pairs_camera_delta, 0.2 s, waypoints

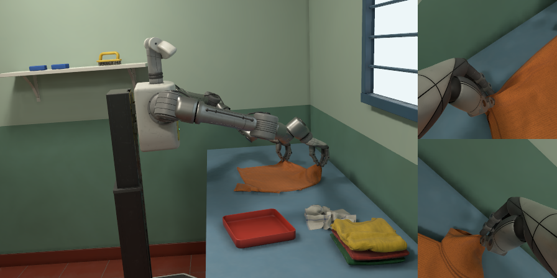R 539 120 2003, 12 97 23, 98 -15 14, 0, tips 18 46 132, 24 60 135, 6 58 134, -12 55 131. L 419 114 2287, 11 97 23, -98 15 -15, 0, tips 18 -46 133, 24 -62 135, 7 -62 135, -11 -58 131. Base. Camera 1482, -7 -97 -22

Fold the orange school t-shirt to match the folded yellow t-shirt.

R: position x=-16 y=-14 z=-6 rotation rx=+0.0 ry=-1.5 rz=-1.3 thumb thumb_x=+0 thumb_y=+10 thumb_z=-4 index index_x=-1 index_y=-10 index_z=-4 middle middle_x=+0 middle_y=-2 middle_z=-1 ring ring_x=+0 ring_y=+0 ring_z=+0 | L: position x=-4 y=-5 z=-2 rotation rx=-0.2 ry=+0.3 rz=-1.2 thumb thumb_x=+1 thumb_y=-12 thumb_z=-4 index index_x=-1 index_y=+9 index_z=-3 middle middle_x=+0 middle_y=+4 middle_z=-2 ring ring_x=+0 ring_y=+1 ring_z=+0 | base forward=+0 left=+0 turn_left=+0.0
